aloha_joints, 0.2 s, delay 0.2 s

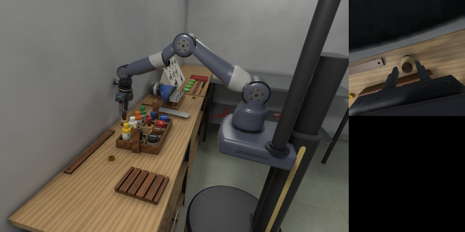R joints -5 67 45 0 60 -2, 713 59 90, 13 1 -99, 12 -99 1, 47. Torso joints 544. Base. Camera 121 884 564, 29 -84 -45, -93 -35 5
[-0.090, 1.178, 0.779, -0.002, 1.050, -0.027, 0.43, 0.544, 0.000, 0.000, 0.000]

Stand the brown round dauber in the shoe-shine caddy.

[-0.087, 1.203, 0.789, 0.004, 1.012, -0.032, 0.43, 0.544, 0.000, 0.000, 0.000]
